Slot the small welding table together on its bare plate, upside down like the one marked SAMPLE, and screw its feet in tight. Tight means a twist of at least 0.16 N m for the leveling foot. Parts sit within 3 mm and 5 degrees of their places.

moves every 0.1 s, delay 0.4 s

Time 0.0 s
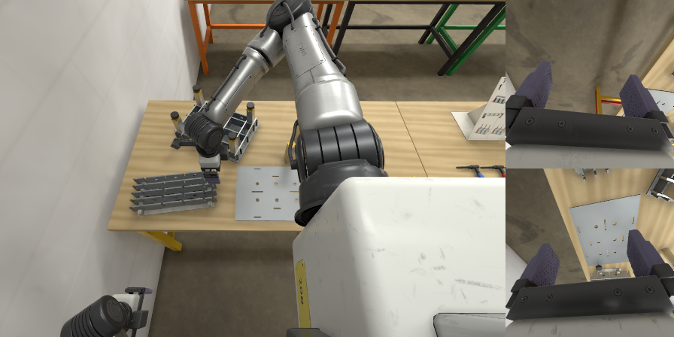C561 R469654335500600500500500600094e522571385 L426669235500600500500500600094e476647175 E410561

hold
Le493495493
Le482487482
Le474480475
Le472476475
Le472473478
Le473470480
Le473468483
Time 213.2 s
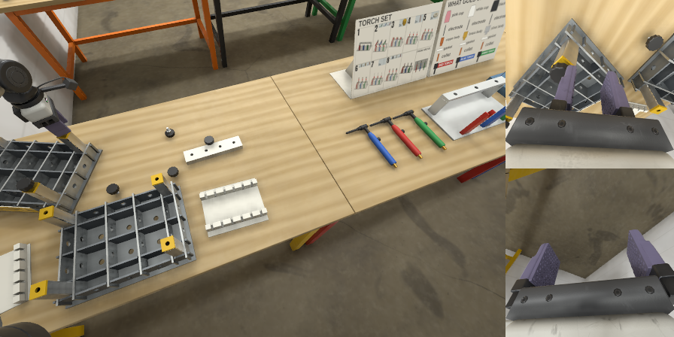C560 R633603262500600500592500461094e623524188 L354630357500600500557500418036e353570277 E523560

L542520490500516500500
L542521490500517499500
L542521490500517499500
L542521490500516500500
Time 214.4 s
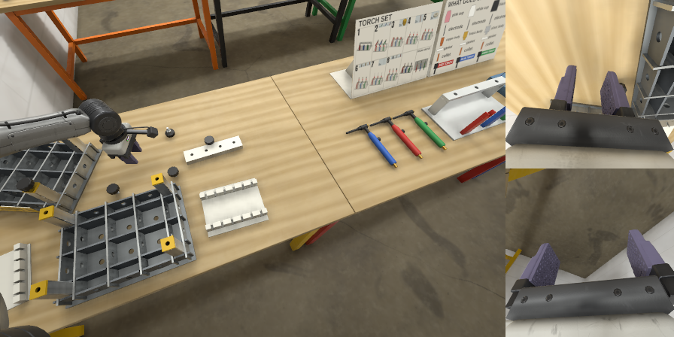C560 R633603262500600500592500461094e623524188 L403654346500600500496500400036e359572285 E523560

hold
hold
L500500500
hold
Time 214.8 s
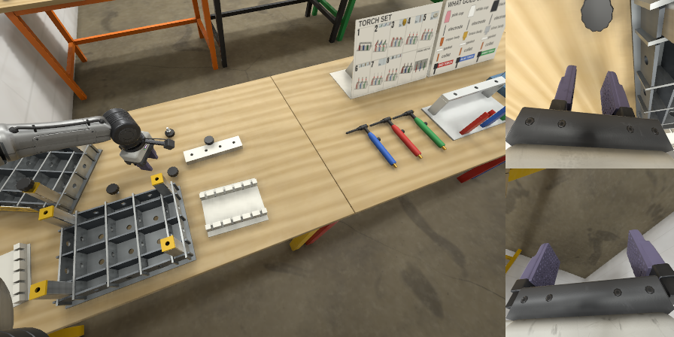C560 R633603262500600500592500461094e623524188 L412658344500600500483500401036e363574291 E523560

hold
L510500499500496500520
L521501498500492500500
L529501497500489500500
L530501496500488500500
L525501497500489500500
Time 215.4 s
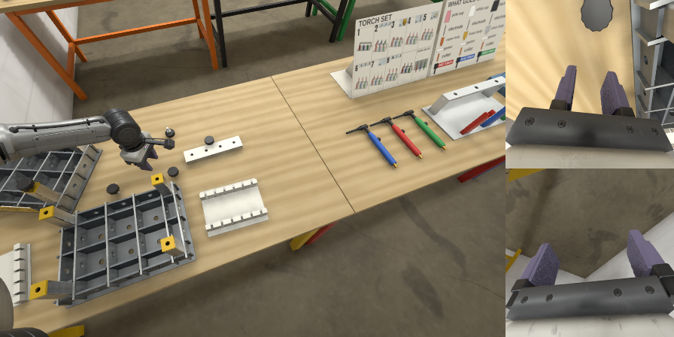C560 R633603262500600500592500461094e623524188 L412658344500600500484500401036e363574291 E523560

L519501497500492500500
L511501499500496500500
hold
L500500500
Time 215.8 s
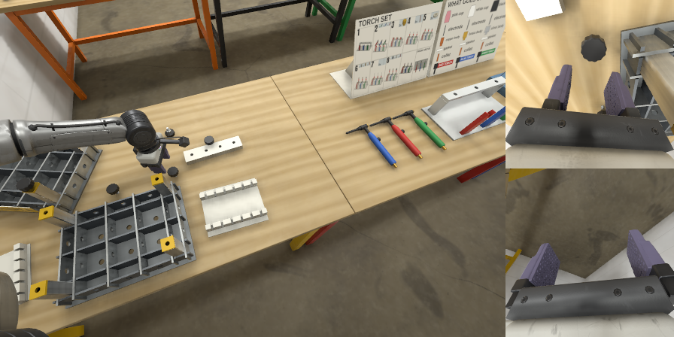C560 R633603262500600500592500461094e623524188 L424659342500600500500500400051e368574295 E523560

hold
hold
hold
L500512501e505502504
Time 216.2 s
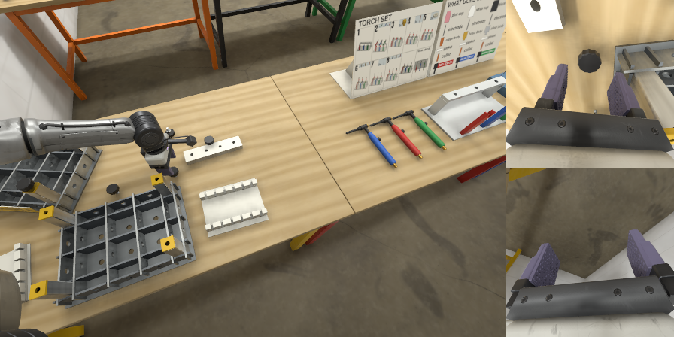C560 R633603262500600500592500461094e623524188 L428659342500600500506500400056e371575298 E523560

L500524501e509506507
L500526500e508508506
L500520499e506507504
L500514500
L500510500
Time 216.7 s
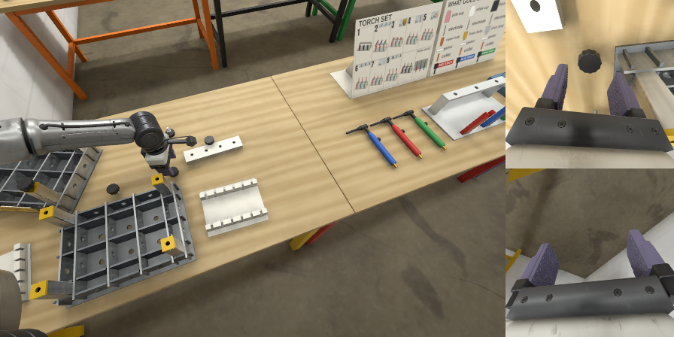C560 R633604262500600500592500461094e623524188 L428661342500600500506500400056e371576298 E523560

L500507500
L500505500
hold
hold
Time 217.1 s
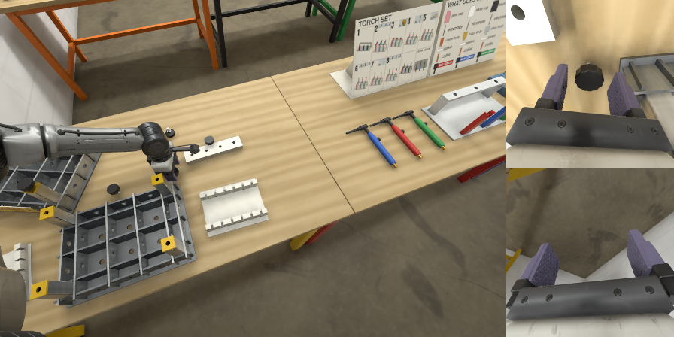C560 R633604262500600500592500461094e623524188 L428670342500600500506500400056e375579301 E523560

L500500500500500500460
L500500500500500500460
L500500500500500500460
hold
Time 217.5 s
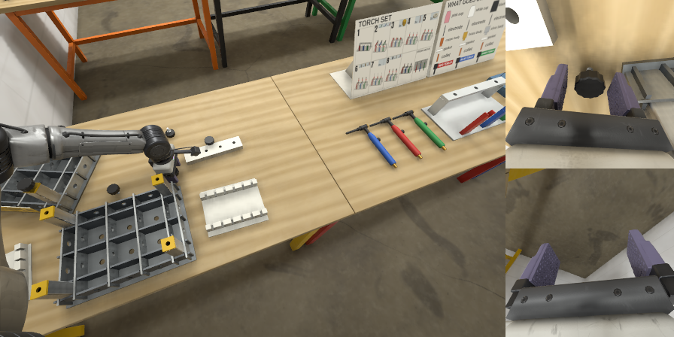C560 R633604262500600500592500461094e623524188 L428673342500600500506500400056e375580301 E523560

L500500500500500500460
L500500500500500500460
hold
hold
hold
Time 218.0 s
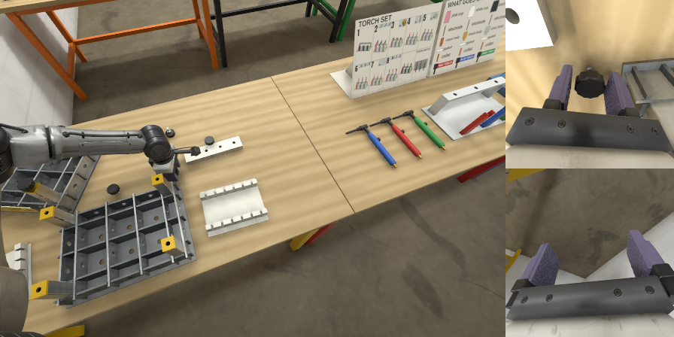C560 R633604262500600500592500461094e623524188 L428673342500600500506500400041e375580301 E523560

hold
L500486498500499500500
L500470497
L499460496500498500500
L499457493500497500500
L501456490500496500500
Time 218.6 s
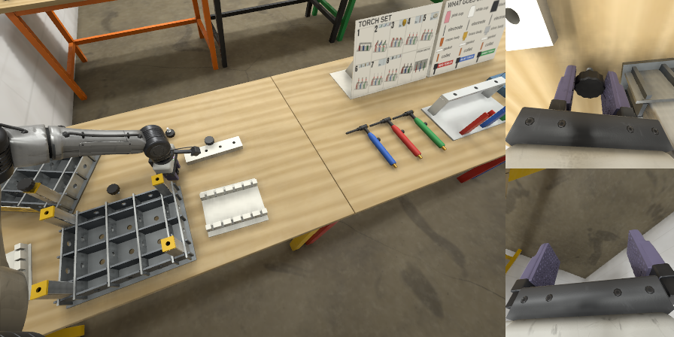C560 R633604262500600500592500461094e623524188 L428672342500600500506500400037e375580301 E523560

L501456488500495500500
L501459484499493500500
Re499500500 L501462480499492500500e486489485
L501467474500490500500e486491484
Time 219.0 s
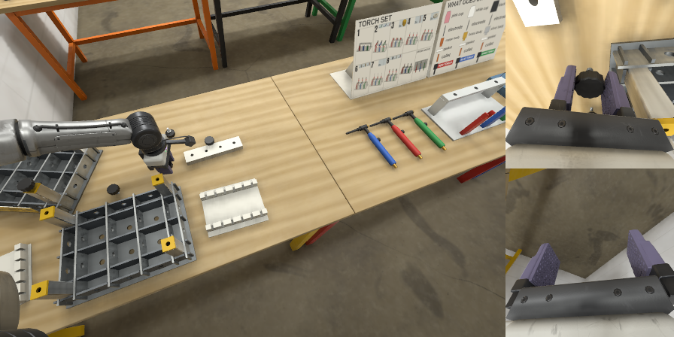C560 R633604262500600500592500461094e623524188 L428655339500600500509501400037e369575296 E523560

L501473470500488500500
L501481472499489500500
L501487479499491500500
L501493489
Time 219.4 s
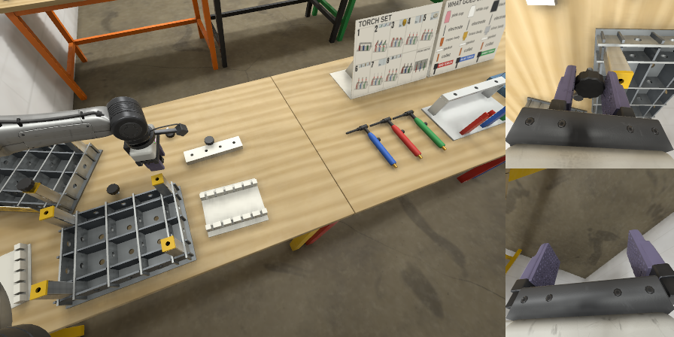C560 R633604262500600500592500461094e623524188 L429637332500600500520500402037e363569290 E523560

hold
hold
hold
hold
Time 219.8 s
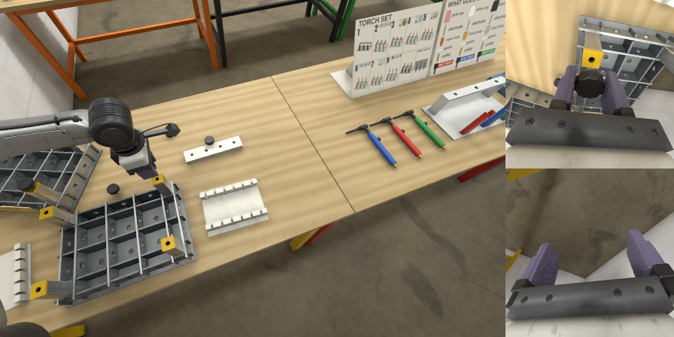C560 R633604262500600500592500461094e623524188 L429629321500600500534500406037e358568284 E523560

L500508500
L500516500
L500517500
L500513500
L500509500
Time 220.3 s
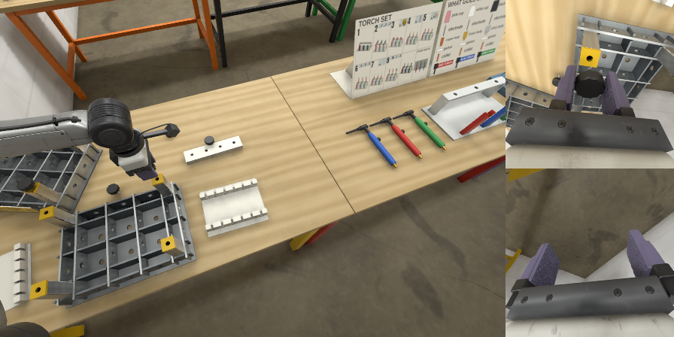C560 R633604262500600500592500461094e623524188 L429629321500600500534500406037e358568284 E523560

L500507500
L500506500
L500506500
L500505500
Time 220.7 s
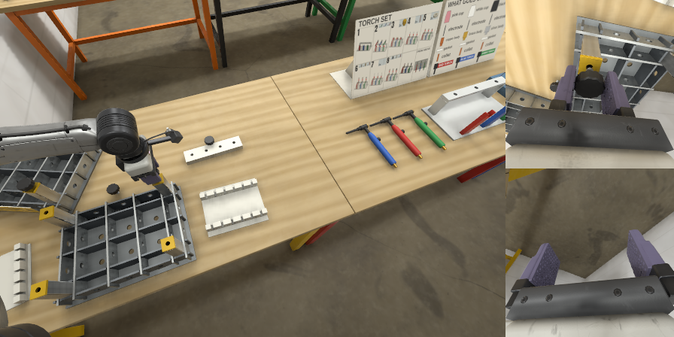C560 R633604262500600500592500461094e623524188 L429636321500600500534500406037e358570285 E523560

L500505500
hold
hold
L500501500500523500500
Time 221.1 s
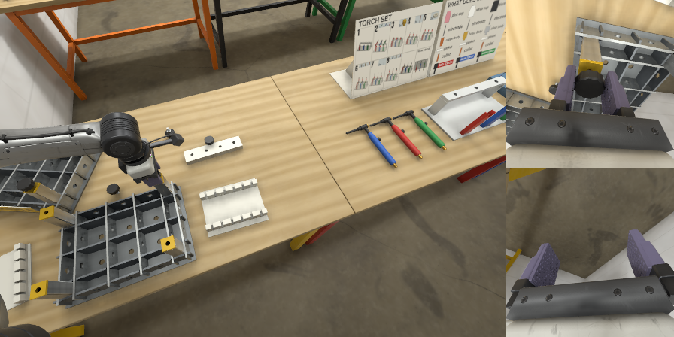C560 R633604262500600500592500461094e623524188 L429639321500600500534500406037e359570285 E523560

L500501500500546500500
L500501499500555500500e500498501
L500501499500555500500
L500501500500556500500
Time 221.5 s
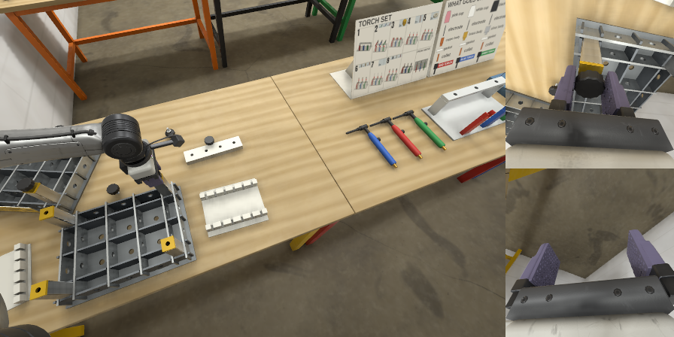C560 R633604262500600500592500461094e623524188 L429640321500600500531500405037e359571286 E523560

L500501500500556500500
L500501499500556500500
Re499500500 L500501500500556500500e501497501
L500501500500556500500
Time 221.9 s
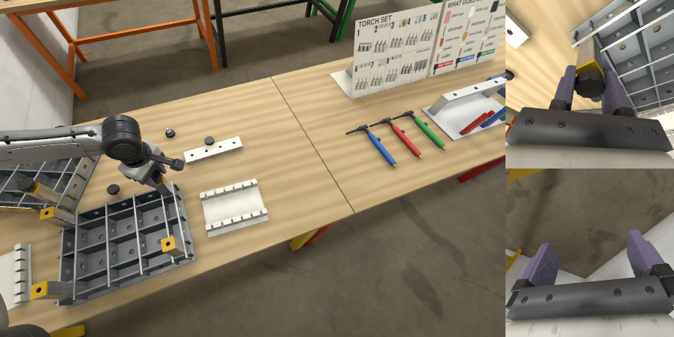C560 R633604262500600500592500461094e623524188 L429640321500600500453500412037e359570286 E523560

L500501500500555500500
L500501500500555500500
L500501500500556500500
L500501500500556500500
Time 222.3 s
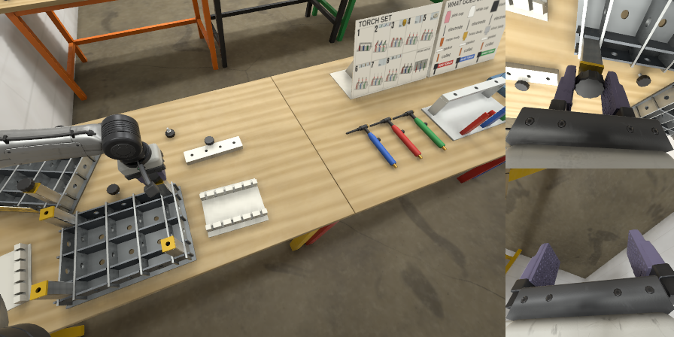C560 R633604262500600500592500461094e623524188 L429640321500600500406500466037e359570286 E523560

L500501500500552500514e501498502
Re501502499 L500501500500533500509
hold
hold
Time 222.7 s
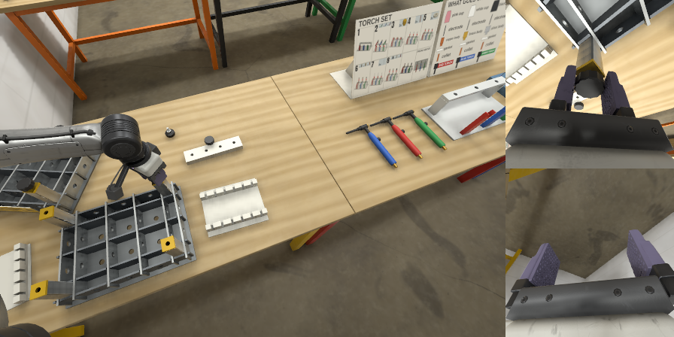C560 R633603262500600500592500461094e622524188 L429640321500600500417500555037e359570286 E523560

hold
hold
L500500500500496500500
L500500500500477500500
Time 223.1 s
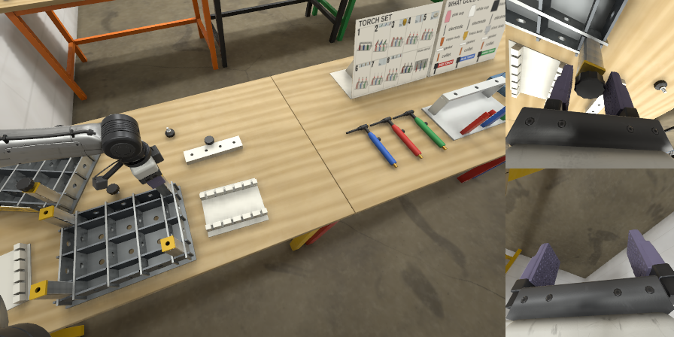C560 R633603262500600500592500461094e623524188 L429640321500600500444500583047e359570286 E523560

L500500500500457500500e500499501
L500500500500447500500
L501500500500445500500
L500500499500445500500
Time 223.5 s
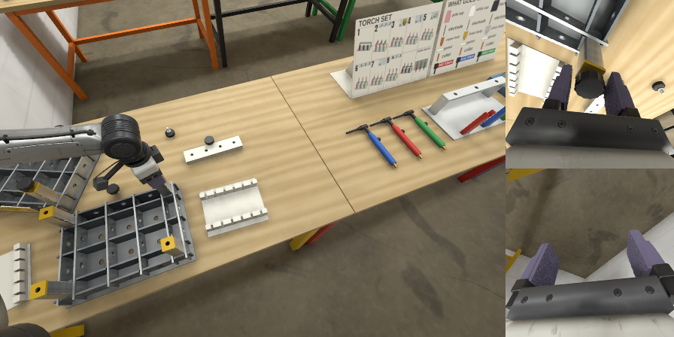C560 R633603262500600500592500461094e623524188 L429640321500600500439500579046e359570286 E523560

L500500500500445500500e500499501
L500500500500445500500
L500500500500445500500
L500500500500445500500
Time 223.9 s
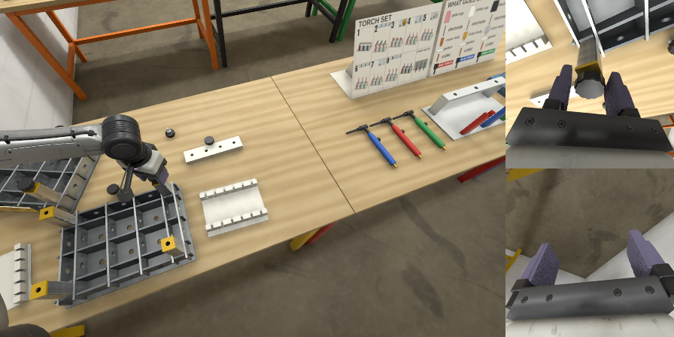C560 R633604262500600500592500461094e623524188 L429640321500600500401500513046e359570286 E523560

L500500500500445500500
L500500500500445500500e500498502
L500500500500444500500
L500500500500445500500
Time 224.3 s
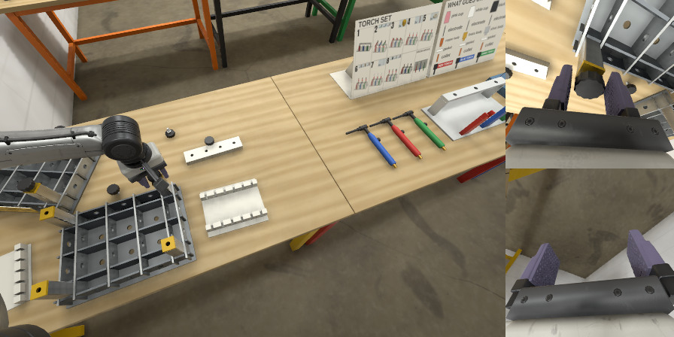C560 R633604262500600500592500461094e623524188 L429641321500600500423500437046e359571285 E523560

L500501500499445500500
L500500500500445500500
L500500500500445500500
L500500500500445500500e499499501
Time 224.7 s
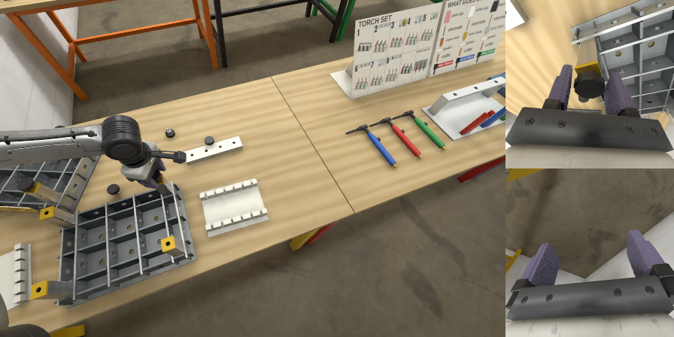C560 R633604262500600500592500461094e623524188 L429640321500600501494501400046e359570286 E523560

L500500500500444500500
L500499500500445500500
L500500500500445500500
L500500500500445500500e499499500
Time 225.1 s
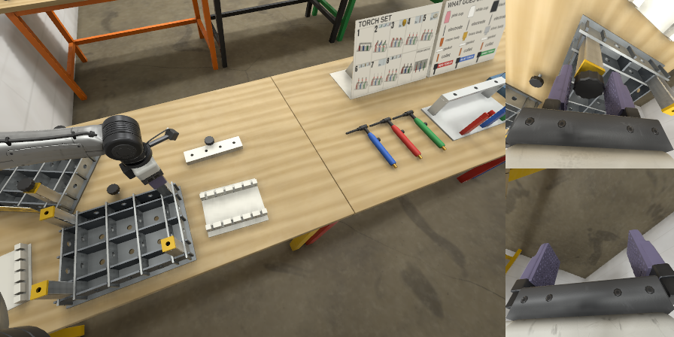C560 R633604262500600500592500461094e623524188 L429641321500600500569500428046e359571285 E523560

L500500500500445500500
L500500500500445500500
L500501500500445500500
L500500500500445500500e499499500
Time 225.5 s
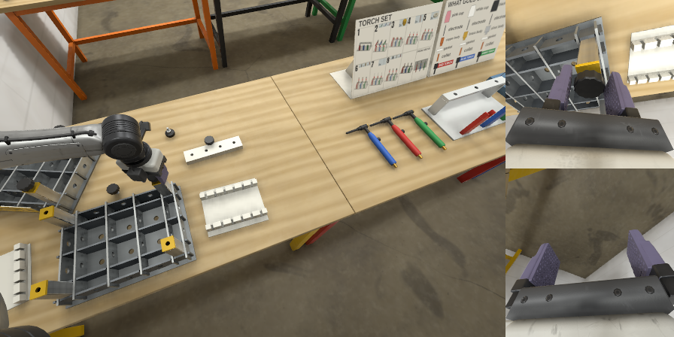C560 R633603262500600500592500461094e623524188 L429640321500600500600500502046e359571286 E523560

L500500500501445500500
L500500500501445500500
L500500500500448499500
L500500500500467499500
